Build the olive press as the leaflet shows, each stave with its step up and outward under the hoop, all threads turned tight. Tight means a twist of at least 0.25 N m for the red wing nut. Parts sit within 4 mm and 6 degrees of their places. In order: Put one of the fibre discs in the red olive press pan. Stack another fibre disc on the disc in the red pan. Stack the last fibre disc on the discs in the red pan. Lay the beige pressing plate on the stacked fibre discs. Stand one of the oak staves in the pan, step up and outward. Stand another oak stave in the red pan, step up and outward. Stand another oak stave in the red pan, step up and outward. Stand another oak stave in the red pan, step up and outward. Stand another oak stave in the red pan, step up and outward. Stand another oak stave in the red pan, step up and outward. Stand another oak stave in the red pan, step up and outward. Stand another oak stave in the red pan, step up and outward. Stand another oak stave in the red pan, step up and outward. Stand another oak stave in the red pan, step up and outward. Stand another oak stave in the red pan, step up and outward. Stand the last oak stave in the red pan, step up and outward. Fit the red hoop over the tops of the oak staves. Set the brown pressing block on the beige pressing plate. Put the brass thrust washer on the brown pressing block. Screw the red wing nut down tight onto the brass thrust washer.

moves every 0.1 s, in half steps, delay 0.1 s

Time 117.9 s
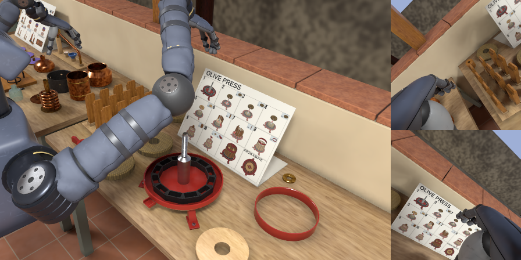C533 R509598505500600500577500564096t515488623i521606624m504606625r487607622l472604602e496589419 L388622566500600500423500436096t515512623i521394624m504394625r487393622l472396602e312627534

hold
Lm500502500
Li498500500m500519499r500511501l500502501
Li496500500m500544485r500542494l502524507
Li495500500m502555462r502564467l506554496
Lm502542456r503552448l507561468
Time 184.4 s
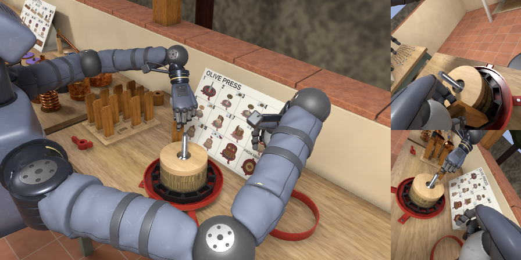C533 R550626415500600500474500597049t515503625i515590625m506544575r490540566l478539560e517606332 L498652484500600499476501597007t515471624i516444626m506455563r490458556l478458551e421619527

hold
L500500498502498500500
L502504499504498501500
L502512499
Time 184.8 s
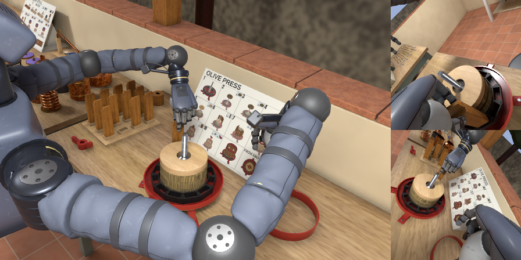C533 R550626415500600500474500597049t515503625i515590625m506544575r490540566l478539560e517606332 L498653484500600499475501597007t515471624i516444626m506455563r490458556l478458551e420620527

L500520500
L498516500
hold
hold
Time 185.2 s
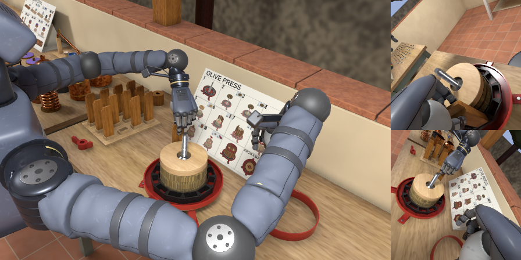C533 R550626415500600500474500597049t515503625i515590625m506544575r490540566l478539560e517606332 L498656484500600500475500597007t515471624i516444626m506455563r490458556l478458551e420621527

hold
L500518500t501493498i501507498
L500532500t501500500i500501500
L500512502t500502500i500499500
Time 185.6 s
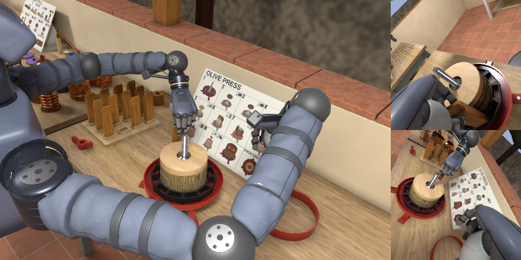C533 R550626415500600500474500597049t515503625i515590625m506544575r490540566l478539560e517606332 L498658484500600500475500597007t515472624i516443626m506455563r490458556l478458551e420622527

L500478502500498500500t500503500i500498500
L498452501t500503500i500496500
L495440503500492500500t500507499i499488499m500500502r500501502l500501501
L487448520500470500500t500514500i499481500m500503504r500503503l500501504e468470521
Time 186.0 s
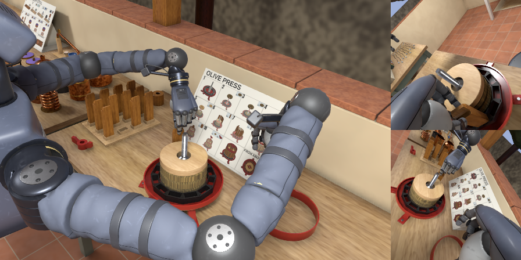C533 R550626415500600500474500597049t515503625i515590625m506544575r490540566l478539560e517606332 L498655484500600500474500597012t515475625i516441626m506455562r490458556l478458551e420621527

L477464538500444500500t500518500i499478500m500500506r500501506l500501503e436476537
L465478555500420500500t500512500m500500506r500501504l501501506e405476546
Re500496500 L458486566500404500500t500504500m500500506r500500503
L455492572500396500500m500500505r500500502
